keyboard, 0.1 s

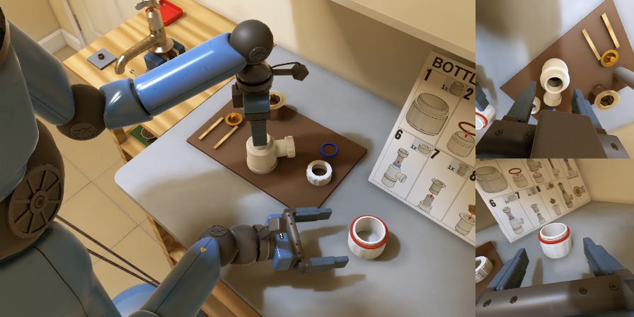R 104 828 437, 96 24 17, 17 0 -99, 94. L -25 756 663, 0 100 0, -2 0 100, 62. Camera 884, -7 79 61, 100 9 0

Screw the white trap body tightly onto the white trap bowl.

R> d1 L> f2 s1
